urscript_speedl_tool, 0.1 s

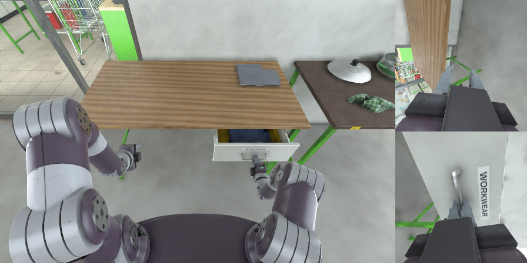R 331 901 517, -1 18 98, 0 -98 18, 11. L -267 665 411, -1 73 68, 0 68 -73, 43. Base. Head 0 52. Camera 974, 0 78 62, 100 0 0

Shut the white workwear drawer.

speedl(in_tool([0.000, 0.021, 0.109, 0.00, 0.00, 0.00]), a=5) # right
rq_move(236) # right
speedl(in_tool([0.000, -0.001, 0.003, 0.00, 0.00, 0.00]), a=5) # left
rq_move(139) # left
set_base([0.000, 0.000, 0.00])
set_head([0.00, 0.00])
